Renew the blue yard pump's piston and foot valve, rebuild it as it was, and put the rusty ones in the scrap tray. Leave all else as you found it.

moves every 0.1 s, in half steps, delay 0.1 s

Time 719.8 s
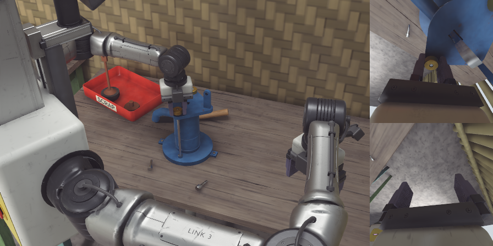C539 R558684426500600500562500421094e532650350 L483719543500600500600500502029e408670575

L500502500500618500500
L500502500500618500500
L500502500500616500500e503490500
L500500500500616500500
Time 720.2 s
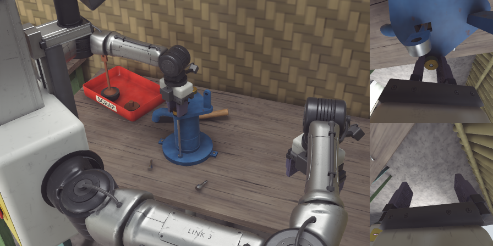C539 R558684426500600500562500421094e532650350 L483719543500600500564500423029e408669575

L500500500500616500500
L500500500500618500500
L500500500500618500500e503490500
L500500500500616500500
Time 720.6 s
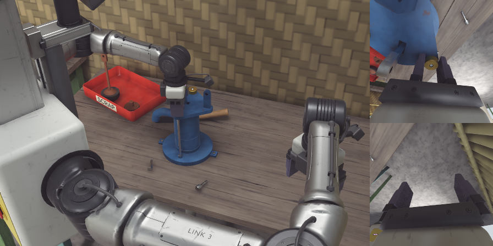C539 R558684426500600500562500421094e532650350 L483719543500600500481500402029e408668575

L500500500500616500500
L500500500500616500500
L500500500500618500500e499490501
L500500500500616500500
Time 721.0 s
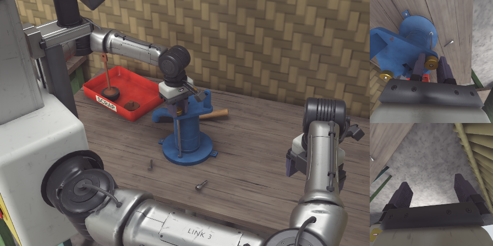C539 R558684426500600500562500421094e532650350 L483719543500600500412500453029e408666575

L500500500500616500500
L500500500500618500500
L500500500500618500500e500494500
L500500500500616500500
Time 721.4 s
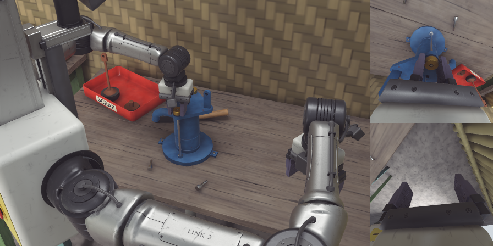C539 R558684426500600500562500421094e532650350 L483719543500600500408500539029e408665575

L500500500500616500500
L500500500500618500500e503490500
L500500500500616500500
L500500500500608500510
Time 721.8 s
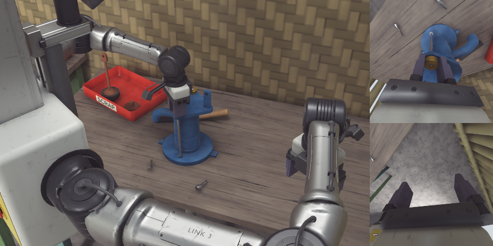C539 R558684426500600500562500421094e532650350 L483719543500600500472500596029e408664575

L500500500500568500508
L500500500500526500500
hold
hold
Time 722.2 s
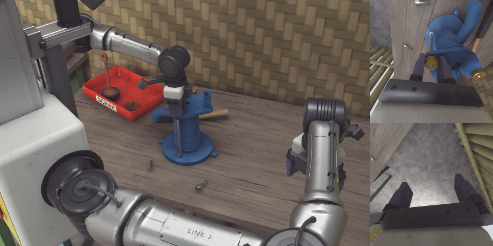C539 R558684426500600500562500421094e532650350 L483719543500600500524500597029e408663575

hold
L500500500500490500500
L500500500500450500500
L500500500500408500500
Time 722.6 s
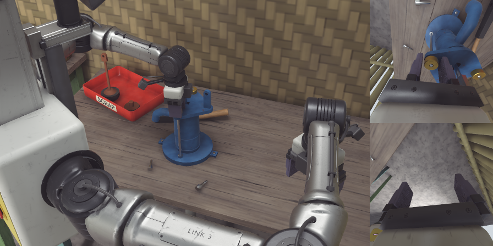C539 R558684426500600500562500421094e532650350 L483719543500600500521500598037e408663575

L500500500500386500500e500502500
L500500500500384500500
L500498500500384500500
L501500499500382500500e500500500
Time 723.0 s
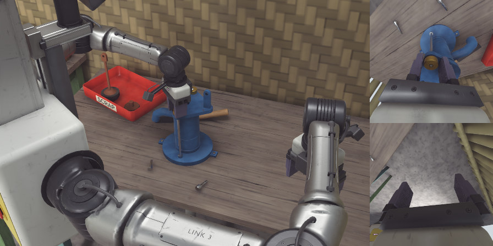C539 R558684426500600500562500421094e532650350 L483719543500600500446500584037e408664575

L501500499500384500500
L500500500500384500500
L500502500500384500500
L500500500500384500500e500502500
